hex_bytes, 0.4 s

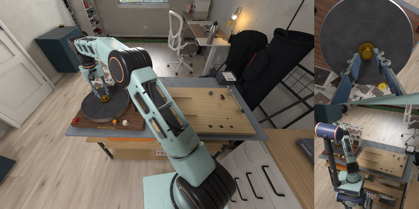R -329 484 531, -1 100 1, -81 0 -59, 36. Base. Camera 640, 0 74 67, 100 0 0

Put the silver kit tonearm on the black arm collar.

96456673781E7D4891B4E800800800
